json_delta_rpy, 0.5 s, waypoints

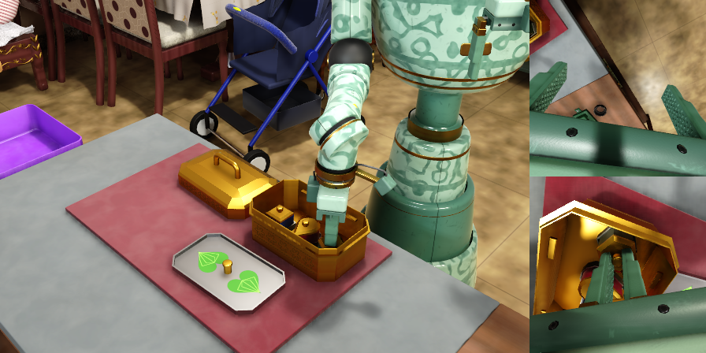R 401 -299 71, 1 0 -100, 97 -24 1, 12. L 348 -22 356, 0 0 -100, 0 100 0, 110. Base. Camera 1198 -446 750, -82 3 -57, 4 100 -1

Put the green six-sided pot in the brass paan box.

{"right": {"position": {"x": -0.5, "y": 0.4, "z": -5.9}, "grip": 0.22}, "left": {"position": {"x": -0.5, "y": 0.0, "z": 0.4}}, "base": {"forward": -0.1, "left": 0.1, "turn_left": 0.0}}
